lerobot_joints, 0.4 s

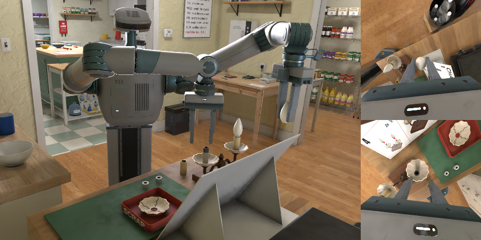R joints 110 -11 -94 78 -69 87 -79, 514 211 1074, 0 0 -100, -24 -97 0, 55. L joints -39 133 43 80 122 -91 121, 616 460 1184, 0 0 -100, 98 22 0, 34. Torso joints 686. Base. Camera 1479 -106 1473, -92 23 -31, 23 97 4
{"right_j1.pos": 110.2, "right_j2.pos": -10.6, "right_j3.pos": -94.0, "right_j4.pos": 77.8, "right_j5.pos": -69.5, "right_j6.pos": 86.6, "right_j7.pos": -79.1, "right_grip.pos": 43, "left_j1.pos": -39.3, "left_j2.pos": 132.7, "left_j3.pos": 42.9, "left_j4.pos": 79.8, "left_j5.pos": 121.7, "left_j6.pos": -90.8, "left_j7.pos": 121.5, "left_grip.pos": 26, "t1.pos": 685.8, "forward.pos": 0.0, "left.pos": 0.0, "turn_left.pos": 0.0}

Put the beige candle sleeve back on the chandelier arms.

{"right_j1.pos": 111.4, "right_j2.pos": -5.9, "right_j3.pos": -94.0, "right_j4.pos": 96.3, "right_j5.pos": -69.7, "right_j6.pos": 81.8, "right_j7.pos": -66.2, "right_grip.pos": 39, "left_j1.pos": -39.4, "left_j2.pos": 132.8, "left_j3.pos": 42.9, "left_j4.pos": 79.6, "left_j5.pos": 121.7, "left_j6.pos": -90.8, "left_j7.pos": 121.3, "left_grip.pos": 24, "t1.pos": 685.2, "forward.pos": 0.1, "left.pos": -0.1, "turn_left.pos": 0.0}
